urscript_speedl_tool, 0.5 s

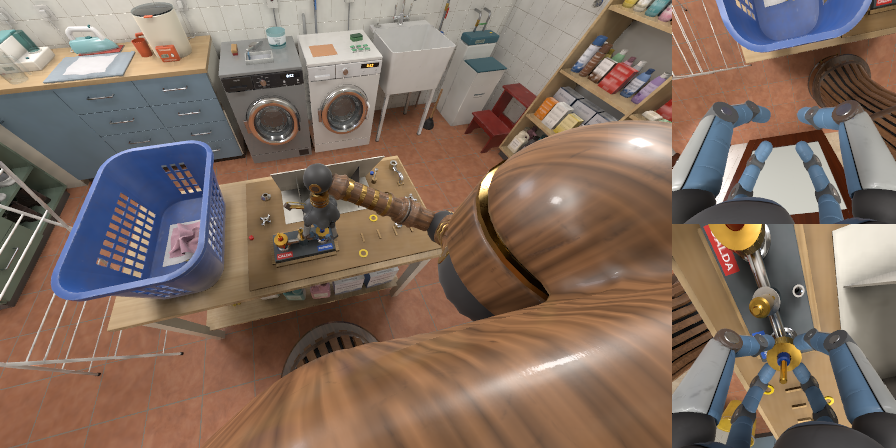R -51 746 432, -1 100 -1, 75 1 67, 45, tips 0 -32 179, 32 0 179, 1 32 178, -32 0 179. L -587 343 17, 0 100 0, 67 0 74, 60, tips 0 40 178, 40 0 178, 0 -40 179, -40 0 178. Base. Head -28 58. Camera 1649, 0 85 53, 100 0 0

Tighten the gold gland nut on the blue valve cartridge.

speedl(in_tool([0.000, 0.001, 0.000, 0.01, 0.00, 0.63]), a=5) # right
rq_move(216) # right
set_thumb([0.000, 0.000, 0.000]) # right
set_index([0.000, 0.000, 0.000]) # right
set_middle([0.000, 0.000, 0.000]) # right
set_ring([0.000, 0.000, 0.000]) # right
speedl(in_tool([0.000, 0.000, 0.000, 0.00, 0.00, 0.00]), a=5) # left
rq_move(177) # left
set_thumb([0.000, 0.000, 0.000]) # left
set_index([0.000, 0.000, 0.000]) # left
set_middle([0.000, 0.000, 0.000]) # left
set_ring([0.000, 0.000, 0.000]) # left
set_base([0.000, 0.000, 0.000])
set_head([0.00, 0.00])
